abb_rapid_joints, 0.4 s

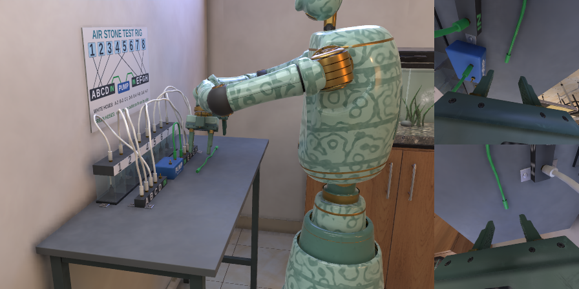R joints 73 31 -75 95 113 -140 24, 498 -206 880, 1 -32 -95, 100 -2 1, 54. L joints 81 7 -87 78 118 -140 36, 495 73 880, 1 40 -92, -100 -3 -3, 54. Torso joints 309. Base. Camera 117 1405 1304, 22 -93 -28, -97 -23 0
T_ROB_R: MoveAbsJ [73.0,30.6,-75.2,94.7,112.5,-139.9,24.0], vmax, fine, tool0;
T_ROB_R: g_MoveTo 54.2;
T_ROB_L: MoveAbsJ [80.7,7.2,-87.0,78.1,118.2,-140.2,35.8], vmax, fine, tool0;
T_ROB_L: g_MoveTo 53.9;
Set_torso [308.8];
Set_base [0.0,0.0,0.0];

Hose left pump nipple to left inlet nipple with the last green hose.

T_ROB_R: MoveAbsJ [72.2,28.2,-75.2,91.3,112.4,-142.3,23.1], vmax, fine, tool0;
T_ROB_L: MoveAbsJ [80.1,4.6,-87.6,73.3,117.8,-141.4,33.1], vmax, fine, tool0;
Set_base [0.0,-0.1,0.0];
